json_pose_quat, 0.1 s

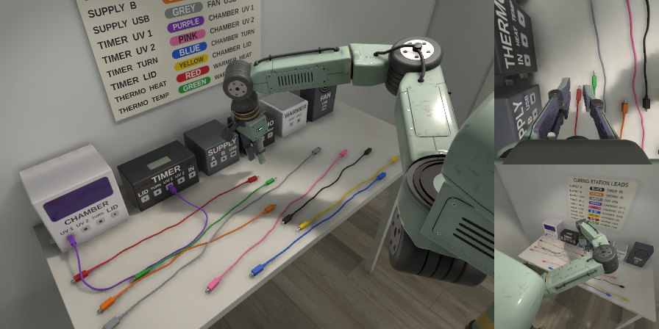R 719 -82 79, -1 -21 -98, -100 5 0, 22. Base. Camera 156 394 647, 61 -48 -63, -63 -77 -3
{"arm": {"position": [0.719, -0.082, 0.079], "rotation": [0.078, 0.687, -0.719, 0.072], "gripper": 0.022}, "base": [0.000, 0.000, 0.000]}

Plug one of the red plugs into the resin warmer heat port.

{"arm": {"position": [0.717, -0.052, 0.053], "rotation": [0.080, 0.661, -0.743, 0.069]}}
